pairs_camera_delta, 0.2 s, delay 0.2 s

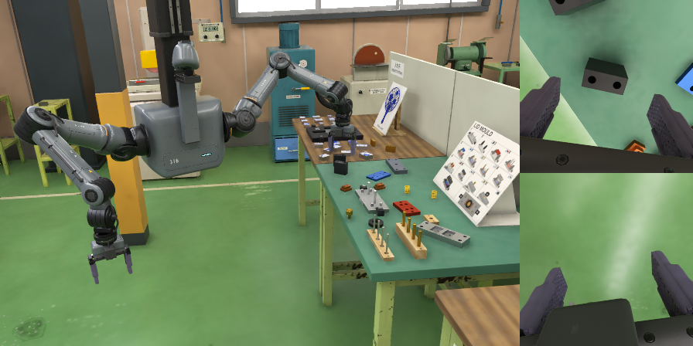R -474 326 1411, 4 93 36, -88 21 -43, 94. L 376 -102 2000, 5 93 36, 84 16 -52, 94. Base. Camera 1574, -4 -93 -36

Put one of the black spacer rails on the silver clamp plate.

R: position x=+0 y=+0 z=+0 | L: position x=+0 y=+15 z=+5 rotation rx=+0.1 ry=+0.9 rz=+0.3 grip=-18 | base forward=+0 left=+0 turn_left=+0.0
